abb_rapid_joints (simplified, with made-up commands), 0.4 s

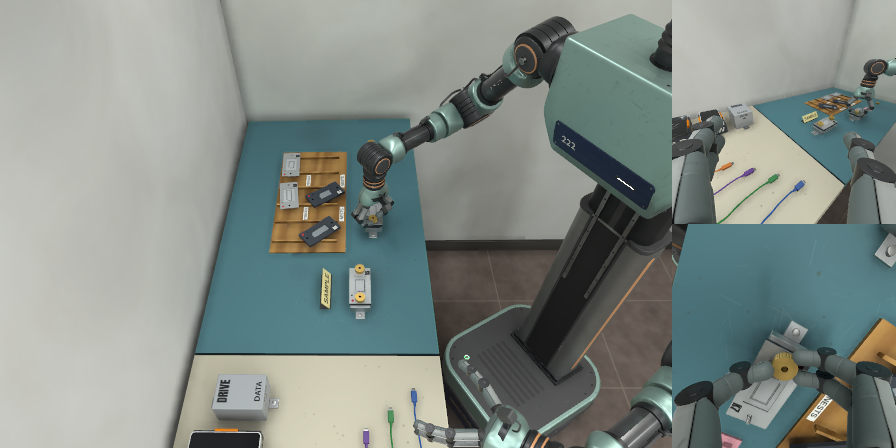R joints -10 36 99 36 -88 3, 372 -413 35, 0 0 -100, 100 5 0, 17, tips 0 -18 129, 12 16 131, -12 16 131. L joints 13 20 79 97 -72 7, 573 162 225, 37 -91 -19, -93 -38 0, 126, tips 0 75 145, 12 -74 147, -12 -74 147. Torso joints 818. Base. Camera 878 389 1095, -29 -60 -75, -88 47 -4
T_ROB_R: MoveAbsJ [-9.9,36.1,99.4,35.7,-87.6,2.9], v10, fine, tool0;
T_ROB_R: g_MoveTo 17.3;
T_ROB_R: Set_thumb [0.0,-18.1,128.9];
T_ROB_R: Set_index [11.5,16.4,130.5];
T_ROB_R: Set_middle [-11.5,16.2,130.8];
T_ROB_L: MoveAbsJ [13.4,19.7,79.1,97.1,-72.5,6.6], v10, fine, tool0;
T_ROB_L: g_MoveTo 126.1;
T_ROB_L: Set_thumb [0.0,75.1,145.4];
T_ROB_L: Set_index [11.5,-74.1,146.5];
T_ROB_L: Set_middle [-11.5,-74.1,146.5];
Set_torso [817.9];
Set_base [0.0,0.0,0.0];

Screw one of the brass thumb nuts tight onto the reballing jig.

T_ROB_R: MoveAbsJ [-10.0,36.3,99.7,35.8,-87.7,22.1], v10, fine, tool0;
T_ROB_R: g_MoveTo 2.5;
T_ROB_R: Set_thumb [0.0,-1.5,117.6];
T_ROB_R: Set_index [11.5,0.5,121.3];
T_ROB_R: Set_middle [-11.5,-0.7,119.9];
T_ROB_L: MoveAbsJ [13.4,19.8,79.1,97.1,-72.5,6.5], v10, fine, tool0;
